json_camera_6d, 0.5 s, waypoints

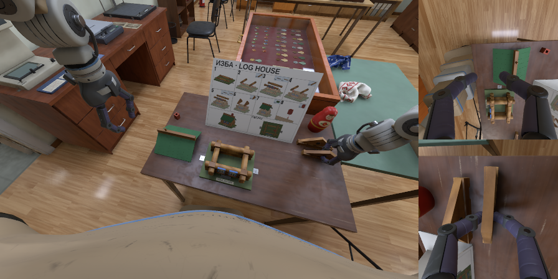R 481 63 603, 6 32 95, -25 92 -29, 9, tips 0 -12 145, 0 13 146. L -244 -55 421, 0 54 84, 26 -81 52, 36, tips 0 26 146, 0 -26 146. Base. Head 5 57. Camera 579, 0 -54 -84
{"right": {"position": [0.481, 0.063, 0.603], "rotation": [0.967, 0.217, -0.137, -0.248, 0.924, -0.291], "gripper": 0.009, "thumb": [0.000, -0.012, 0.145], "index": [0.000, 0.013, 0.146]}, "left": {"position": [-0.244, -0.055, 0.421], "rotation": [-0.966, -0.216, 0.140, 0.258, -0.812, 0.524], "gripper": 0.036, "thumb": [0.000, 0.026, 0.146], "index": [0.000, -0.026, 0.146]}, "base": [0.000, 0.000, 0.000], "head": [0.088, 0.995]}

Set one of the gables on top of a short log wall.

{"right": {"position": [0.432, 0.029, 0.549], "rotation": [0.999, 0.028, -0.020, -0.033, 0.946, -0.322], "gripper": 0.000, "thumb": [0.000, -0.002, 0.140], "index": [0.000, -0.004, 0.138]}, "left": {"position": [-0.243, -0.055, 0.420], "rotation": [-0.966, -0.216, 0.141, 0.257, -0.812, 0.524], "gripper": 0.036, "thumb": [0.000, 0.026, 0.146], "index": [0.000, -0.026, 0.146]}, "base": [0.000, 0.000, 0.000], "head": [0.087, 0.995]}
